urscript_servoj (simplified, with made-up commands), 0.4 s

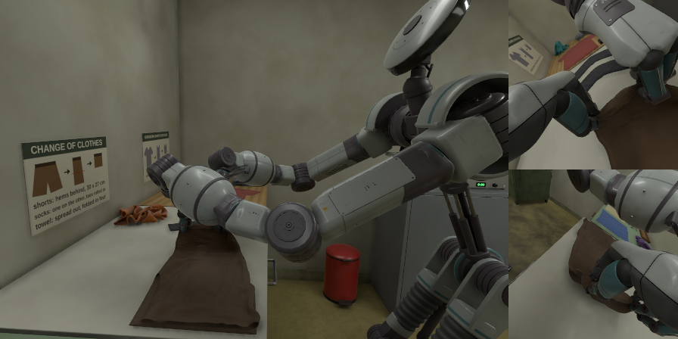R joints 69 36 -46 96 84 -81 -46, 685 -90 927, -1 0 -100, 0 100 0, 0, tips 20 49 152, 30 67 155, 6 70 153. L joints 78 7 -41 64 71 -83 -55, 820 -92 925, 0 -4 -100, 0 100 -4, 1, tips 21 -36 153, 29 -58 153, 7 -58 153. Torso joints 488. Base. Camera 531 865 1291, 5 -99 -16, -100 -5 2
right: servoj([1.2104, 0.6252, -0.7978, 1.6838, 1.4700, -1.4220, -0.7975])
right: rq_move(255)
right: set_thumb([0.020, 0.049, 0.152])
right: set_index([0.030, 0.067, 0.155])
right: set_middle([0.006, 0.070, 0.153])
left: servoj([1.3567, 0.1301, -0.7116, 1.1167, 1.2329, -1.4501, -0.9525])
left: rq_move(252)
left: set_thumb([0.021, -0.036, 0.153])
left: set_index([0.029, -0.058, 0.153])
left: set_middle([0.007, -0.058, 0.153])
set_torso([0.488])
set_base([0.000, 0.000, 0.0000])

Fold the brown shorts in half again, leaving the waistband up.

right: servoj([1.2342, 0.6175, -0.7988, 1.6999, 1.4706, -1.4440, -0.7617])
right: set_thumb([0.026, 0.083, 0.136])
right: set_index([0.029, 0.042, 0.143])
right: set_middle([0.007, 0.062, 0.149])
left: servoj([1.3649, 0.1426, -0.6981, 1.1422, 1.2439, -1.4663, -0.9411])
left: rq_move(255)
left: set_thumb([0.025, -0.074, 0.139])
left: set_index([0.028, -0.037, 0.143])
left: set_middle([0.007, -0.048, 0.148])
set_base([0.000, 0.000, 0.0001])
